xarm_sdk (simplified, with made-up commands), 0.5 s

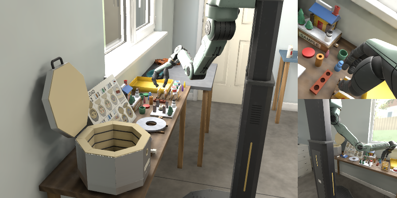R 473 -491 109, -2 17 -98, 100 8 -1, 27, tips 20 33 149, 31 79 150, 9 80 150, -13 48 80. Base. Camera -12 1526 846, 25 -89 -38, -96 -27 1
arm.set_servo_cartesian([472.7, -490.8, 109.2, -179.7, -10.0, 94.8])
arm.set_gripper_position(202)
arm.move_thumb(19.6, 33.0, 149.2)
arm.move_index(30.9, 79.3, 150.2)
arm.move_middle(8.6, 79.6, 149.8)
arm.move_ring(-13.3, 48.4, 79.7)
base.move(0.0, 0.0, 0.0)

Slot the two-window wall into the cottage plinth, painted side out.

arm.set_servo_cartesian([492.5, -533.0, 89.8, -180.2, -12.6, 91.2])
arm.move_thumb(19.8, 33.1, 149.2)
arm.move_index(30.9, 79.6, 150.2)
arm.move_ring(-13.3, 48.5, 79.3)
base.move(-0.1, 0.0, 0.0)
